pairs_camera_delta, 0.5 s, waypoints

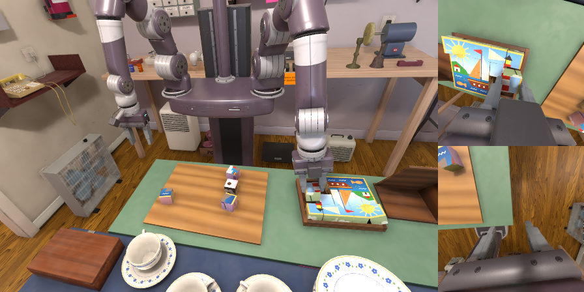R -298 -22 844, 9 80 59, -99 1 13, 60. L 272 117 642, 25 79 56, -96 12 26, 38. Base. Camera 1357, -9 -80 -59

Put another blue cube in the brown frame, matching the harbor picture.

R: position x=+0 y=+0 z=+0 | L: position x=+6 y=+23 z=+17 grip=-10 | base forward=+0 left=+0 turn_left=+0.0
